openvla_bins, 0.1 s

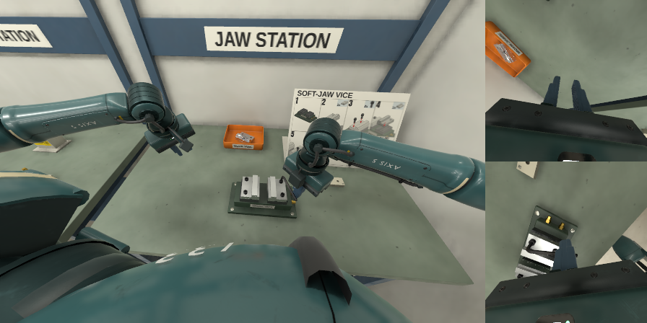R 160 94 477, 0 69 73, 58 59 -56, 0. L -189 -40 520, 2 37 93, -83 52 -19, 24. Base. Head 20 46. Camera 520, 0 -69 -72

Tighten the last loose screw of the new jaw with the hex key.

117 128 128 128 131 131 0 128 128 128 128 128 128 56 128 128 128 128 128
